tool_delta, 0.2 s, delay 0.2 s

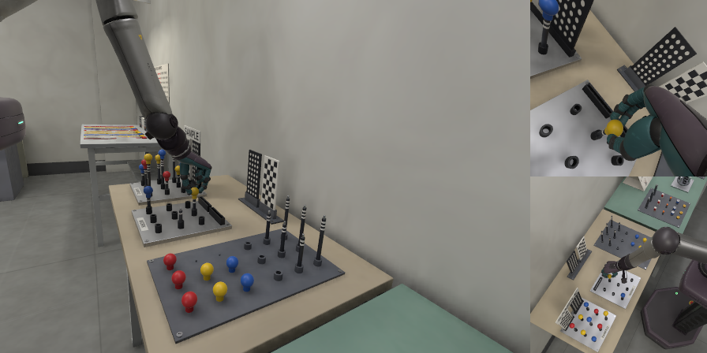R -202 287 800, 0 100 0, 61 0 79, 20, tips 14 30 124, 23 65 125, 6 65 125, -10 42 56, -22 42 51. Base. Camera 1208, 2 27 96, 100 -8 0

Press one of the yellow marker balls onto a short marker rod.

R500500512500500500485t502524491i498486496m499487495r500500500l500500500 B500500500
